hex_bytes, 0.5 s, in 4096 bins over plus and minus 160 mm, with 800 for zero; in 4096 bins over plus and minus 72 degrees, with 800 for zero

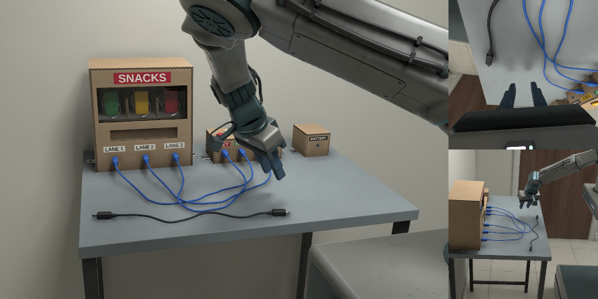R 115 375 904, 41 87 28, -56 0 83, 32. Camera 441, 1 34 94, 100 -3 0

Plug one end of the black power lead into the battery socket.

9A24D273A9707FEA76B63
